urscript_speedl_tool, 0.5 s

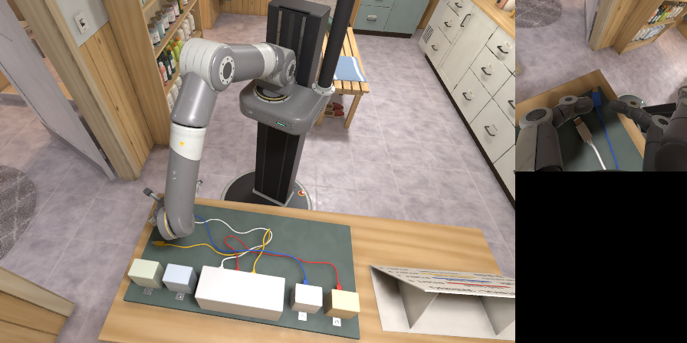R -291 823 515, -36 69 63, 65 -30 70, 24, tips 0 -25 158, 30 125 157, 0 23 160, -30 124 157. Base. Camera 886, 3 78 63, 100 -4 0

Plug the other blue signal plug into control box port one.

speedl(in_tool([-0.013, 0.002, 0.025, 0.27, -0.14, 0.07]), a=5)
rq_move(215)
set_thumb([0.000, 0.000, 0.000])
set_index([0.000, 0.000, 0.000])
set_middle([0.000, 0.000, 0.000])
set_ring([0.000, 0.000, 0.000])
set_base([0.000, 0.000, 0.000])
